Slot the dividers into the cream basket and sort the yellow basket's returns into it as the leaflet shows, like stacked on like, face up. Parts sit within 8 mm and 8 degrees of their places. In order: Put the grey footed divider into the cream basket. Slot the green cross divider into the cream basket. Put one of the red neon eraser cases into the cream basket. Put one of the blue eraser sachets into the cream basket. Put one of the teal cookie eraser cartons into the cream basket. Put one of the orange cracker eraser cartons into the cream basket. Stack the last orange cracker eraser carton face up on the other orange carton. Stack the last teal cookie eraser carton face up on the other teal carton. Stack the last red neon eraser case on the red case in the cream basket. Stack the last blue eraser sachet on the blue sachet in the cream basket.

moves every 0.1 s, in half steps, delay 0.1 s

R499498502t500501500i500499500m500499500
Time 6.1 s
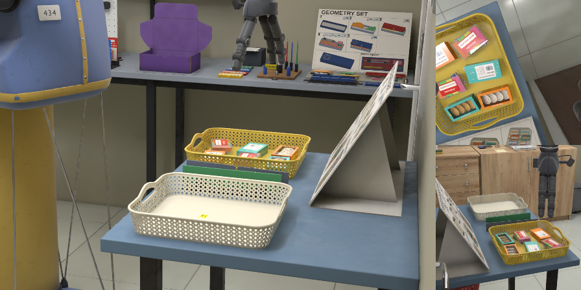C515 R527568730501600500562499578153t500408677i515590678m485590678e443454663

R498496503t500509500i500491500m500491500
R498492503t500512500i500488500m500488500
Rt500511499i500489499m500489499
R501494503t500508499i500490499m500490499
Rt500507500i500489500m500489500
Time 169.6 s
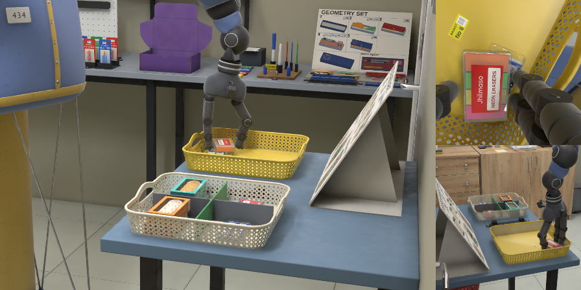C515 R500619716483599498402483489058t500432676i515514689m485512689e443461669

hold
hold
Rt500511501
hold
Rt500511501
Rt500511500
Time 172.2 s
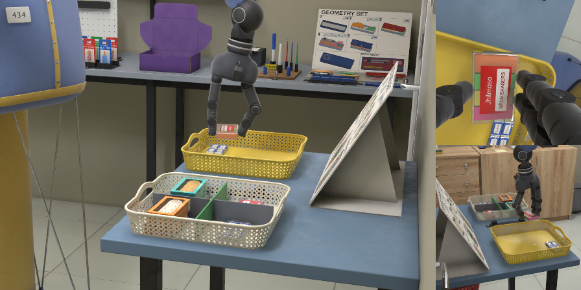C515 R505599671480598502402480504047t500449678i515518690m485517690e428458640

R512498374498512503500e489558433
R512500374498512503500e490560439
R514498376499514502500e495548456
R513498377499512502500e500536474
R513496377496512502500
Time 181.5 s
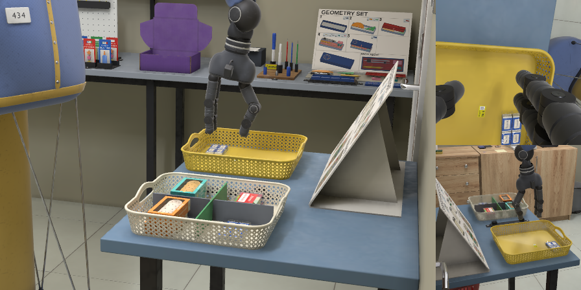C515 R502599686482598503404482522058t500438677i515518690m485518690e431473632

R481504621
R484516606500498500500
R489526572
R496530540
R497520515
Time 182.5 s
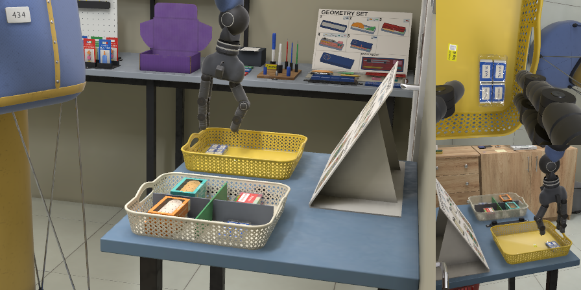C515 R498605713483598504404483521058t500438677i515518690m485518690e439479640

Rt500504500
hold
hold
hold
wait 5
R500514504
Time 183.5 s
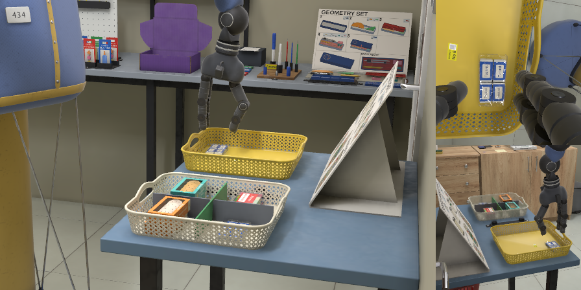C515 R498605713483598504404483521054t500442677i515518690m485518690e439479640

R498534506
R498552506498500499500
R501556503
R499544502
R499526502
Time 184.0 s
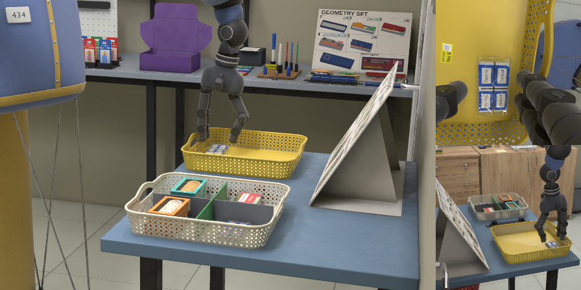C515 R498616713483598503404483521054t500442677i515518690m485518690e442487641

R501514503
R502510501
R507504500
R513500499
R516498498e505498510
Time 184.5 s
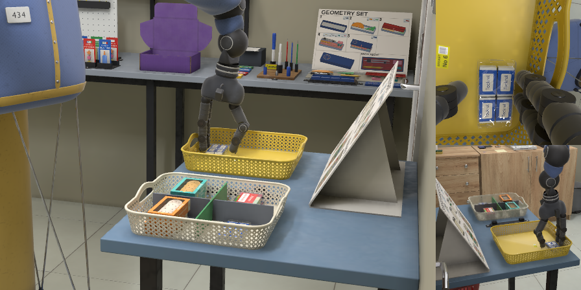C515 R499619713483599503404483521054t500442677i515518690m485517690e443489641

R517498499
R512498500
hold
hold
R496498509500502496500
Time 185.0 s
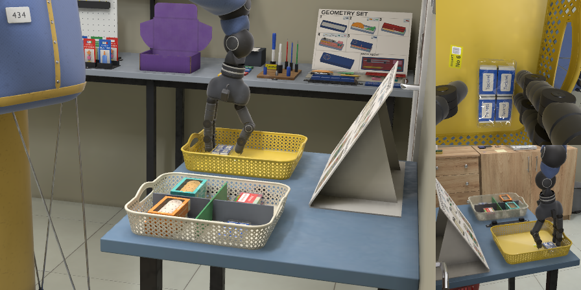C515 R502620712483599503404483521054t500442677i515518690m485518690e443488643

R494498517500502493500
R491498521498502492500
R492502519498502492500
R496508514499500494500
R498514506
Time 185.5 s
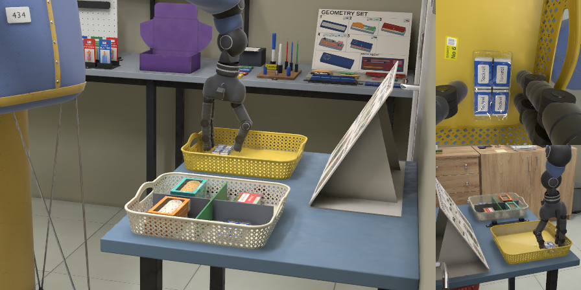C515 R501620716489599503403489523054t500442677i515518690m485518690e443489641

hold
hold
hold
Rt500507500
hold
Rt500507500
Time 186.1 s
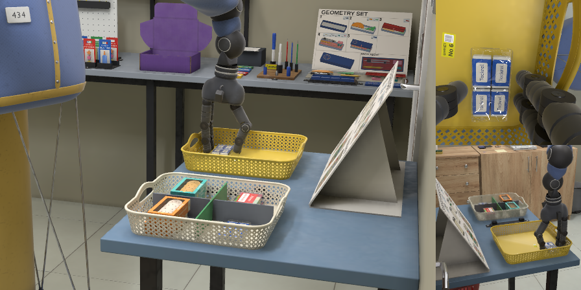C515 R501621716489599503403489522049t500446677i515518690m485517690e443489642

Rt500507500
Rt500507500
Rt500507500
hold
hold
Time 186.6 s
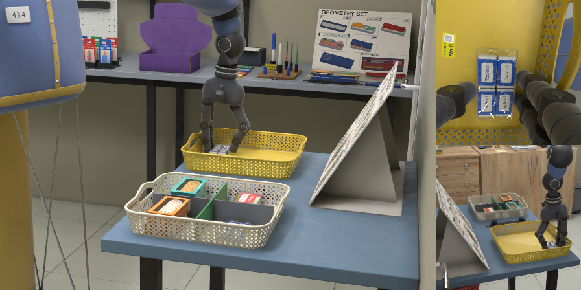C515 R501621716489599503403489522043t500453677i515519690m485518690e443489642

hold
R498484503
R499464502
R498434499m500498500
R498414492
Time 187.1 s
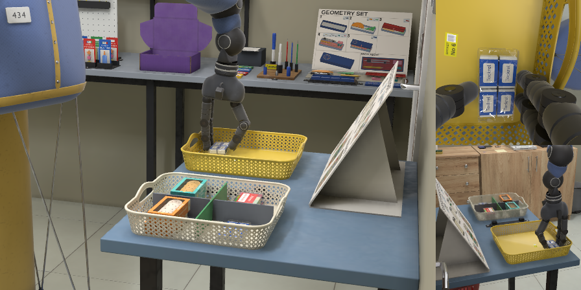C515 R501617716490599503403489522043t500454677i515519690m485519690e441485641

R501412465t500502500e469440485
R502426435499502502500
R504456402501502503500
R504482383
R504496376501500503500
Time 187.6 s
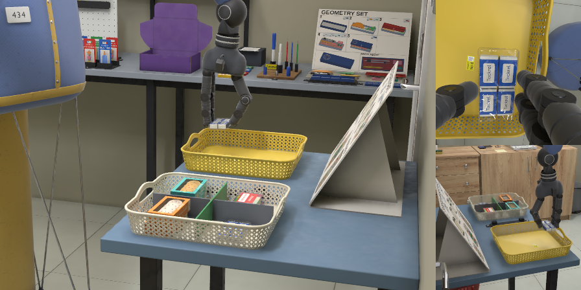C515 R501600700489599503403489523043t500454677i515519690m485519691e431474631

R503498378
R503498381499500502500e465496458
R504498376e466494464
R503496378499500502500
R504496376499502502500
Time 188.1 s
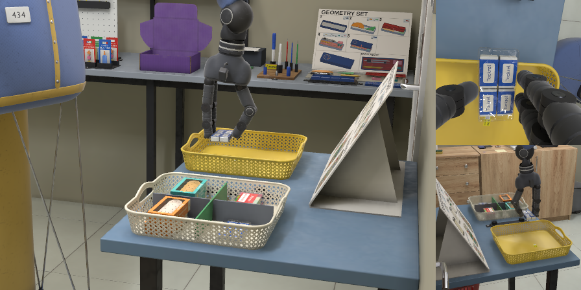C515 R502600667488599504404487523043t500454677i515519690m485519691e420473619

R504498379501502503500
R504500379
R504498379499500502500
R503496378e492502490
R503496378
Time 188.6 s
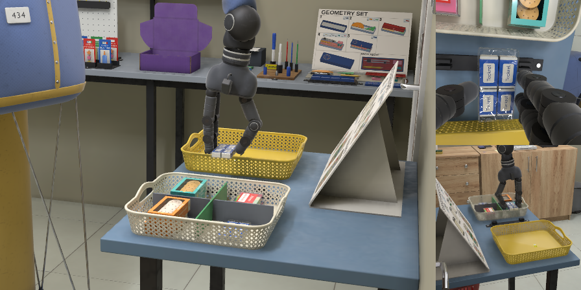C515 R503600634486599505404485524043t500454677i515519690m485519691e414474612

R503496378499500502500
R503498378
R506498377
R504496379497500501500
R503498381
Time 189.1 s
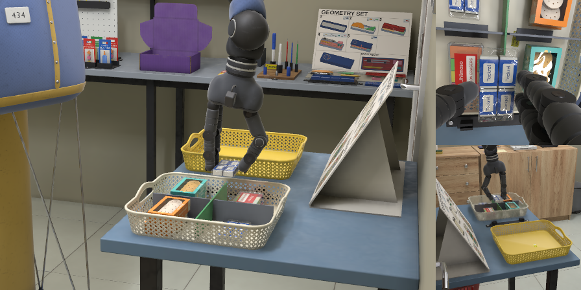C515 R504600601484599506404483524043t500454677i515519690m485519691e414477611

R504504391498500503500
R503512400
R503522433
R500528467
R498520492
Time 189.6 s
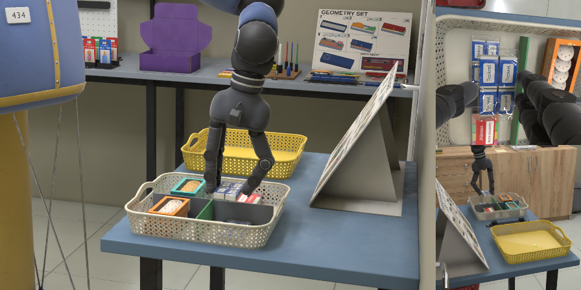C515 R505604576482598506405481524043t500454677i515519690m485519691e420486613

hold
R500496504
hold
R501500503
R503516499501502498500
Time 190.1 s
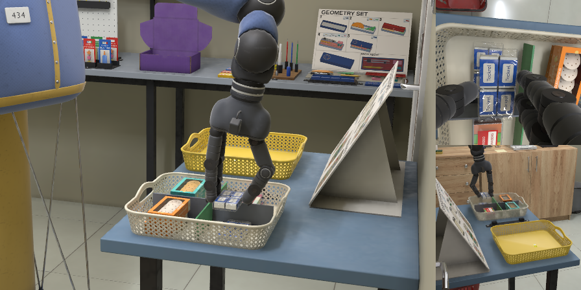C515 R505606575483598505405482524043t500454677i515519690m485519691e421486613

R507532497
R507544497
R504544500
R500536504
R498522503e506542494
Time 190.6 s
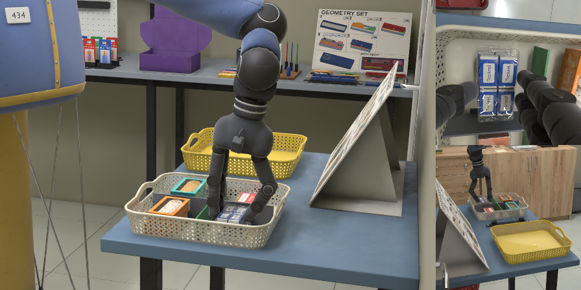C515 R507616574483598506405482525043t500454677i515519690m485519691e423494612

R498508503e505534496
Re506522502
hold
R500498504500500500500
hold
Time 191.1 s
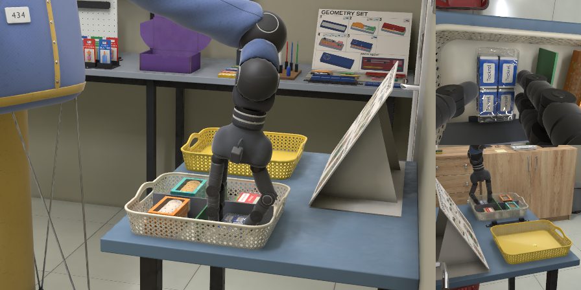C515 R507618574484598506405483525043t500454677i515519690m485519691e422497611

Rt500501500
hold
hold
R498496503t500498500
hold
Rt500499500
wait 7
R498496503
hold
hold
hold
hold
hold
R498496503
hold
hold
R498496503t500496500m500499500
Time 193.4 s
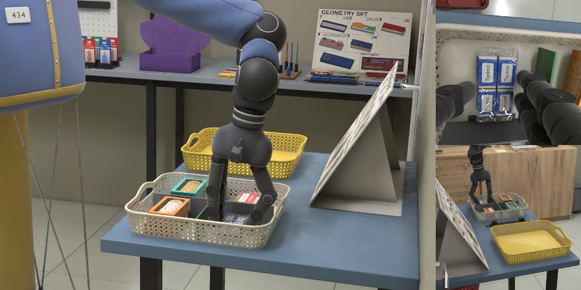C515 R507618575484598506405483525044t500452677i515519690m485518691e422497611

Rt500495500m500499500
Rt500495500m500501500
Rt500499500i500501500m500501500
Rt500502500m500501500
Rt500502500m500502500
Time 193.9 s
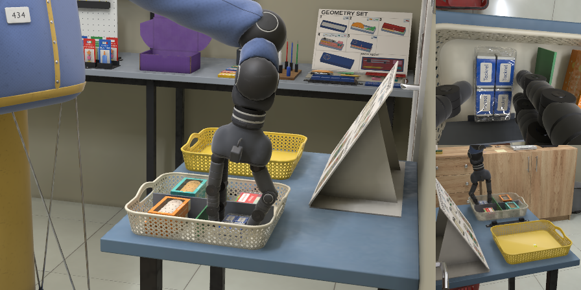C515 R507618575484598506405483525047t500448677i515519690m485516690e422497611

Rt500500501
Rt500500501
Ri500499500
Rt500500501
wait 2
Rt500497499
hold
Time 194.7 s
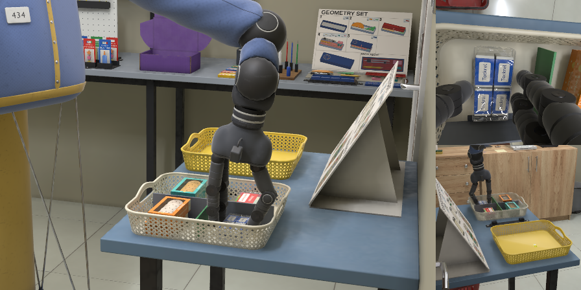C515 R507618575484598506405483525047t500447679i515519690m485514690e422497611

hold
Rt500497499m500505501
hold
Rt500498499
hold
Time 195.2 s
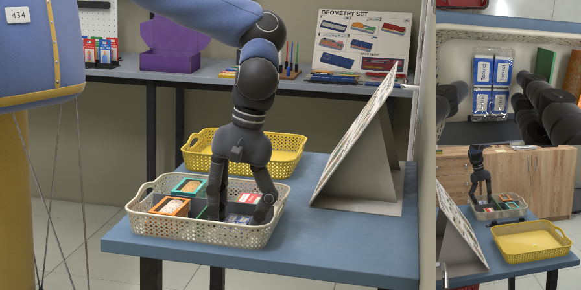C515 R507618575484598506405483525053t500443677i515519690m485517691e422497611

hold
hold
R498476503
R492454505
R476428508499500497500
R452420515499500494500
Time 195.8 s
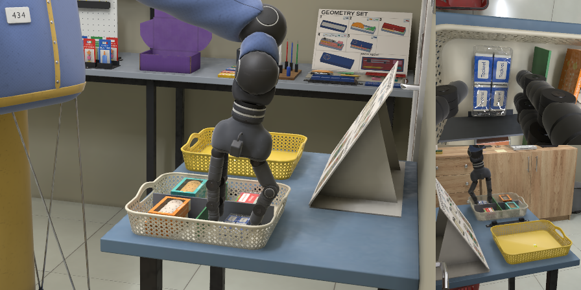C515 R506612575484598506405483525054t500442677i515519690m485518691e418490609

R430438517497502491500
R417470522498502489500
R410492525498500489500e384472432
R402496530496500488500e375476436
R400502533496500488500
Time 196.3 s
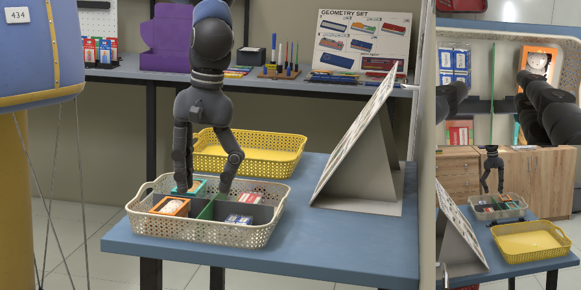C515 R486602580493600502403493525054t500442677i515519690m485518691e386476591

R419510526498500489500e400520445
R449518517500500493500e437542457
R477516509e473538475
R494506506
hold
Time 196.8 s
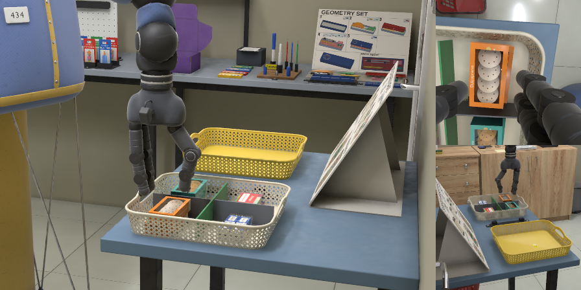C515 R472605584500600500403500525054t500442677i515519690m485518691e370480582

hold
hold
hold
R500498500
hold
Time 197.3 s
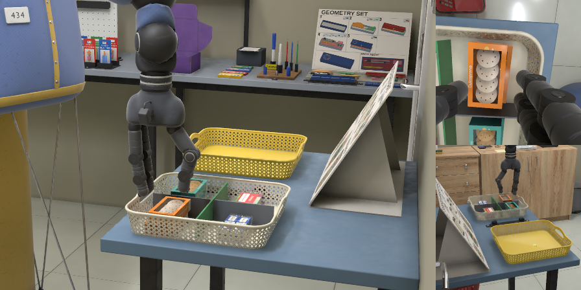C515 R472605584500600500403500526054t500442677i515519690m485518691e369480582

hold
hold
Rt500494500
hold
Rt500494499
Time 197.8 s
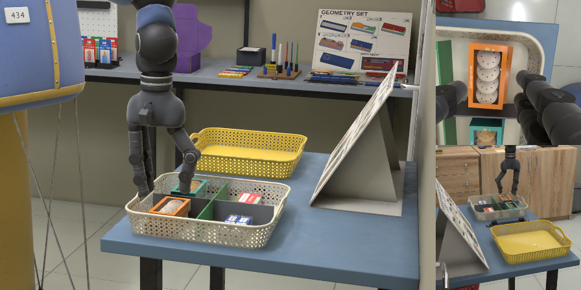C515 R472605584500600500403500526058t500438677i515519690m485518691e369480582

Rt500495499
Rt500496500
Rt500498500
Rt500499500
Rt500498500
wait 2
R501514503t500499500
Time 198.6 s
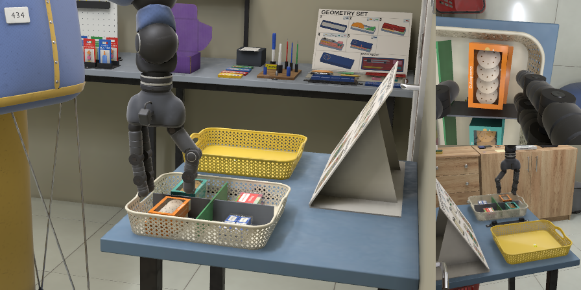C515 R472605584500600500403500526064t500432676i515519690m485518691e369480582

R503532502t500499500
R503548502
R502552504t500499500
R500544504t500499500
R498528503
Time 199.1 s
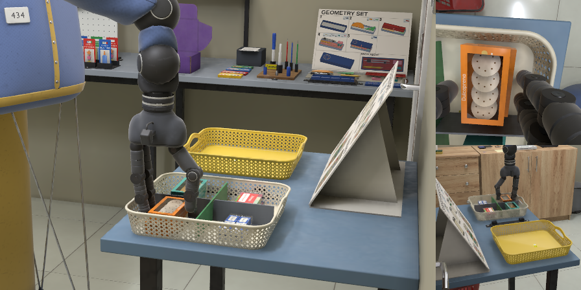C515 R473617584500600500403500526065t500431676i515519690m485518691e372487581

R501514503t500499500
R506506502
R513500499
R516498498
hold
